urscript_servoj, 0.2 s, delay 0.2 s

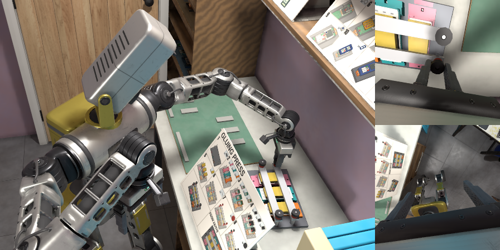R joints 107 41 -64 117 -59 115 -94, 307 -149 419, 0 0 -100, 0 -100 0, 110. L joints 37 76 -48 74 -99 77 -146, 392 552 80, 0 0 -100, -63 77 0, 29. Torso joints 464. Base. Camera 710 -574 1211, -42 62 -66, 80 60 5
servoj([1.8718, 0.7175, -1.1211, 2.0445, -1.0274, 2.0084, -1.6373]) # right
rq_move(0) # right
servoj([0.6450, 1.3185, -0.8370, 1.2912, -1.7200, 1.3457, -2.5464]) # left
rq_move(188) # left
set_torso([0.464])
set_base([0.000, 0.000, 0.0000])

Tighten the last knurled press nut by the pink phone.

servoj([0.6406, 1.3190, -0.8307, 1.2940, -1.7218, 1.3466, -2.4324]) # left
rq_move(153) # left
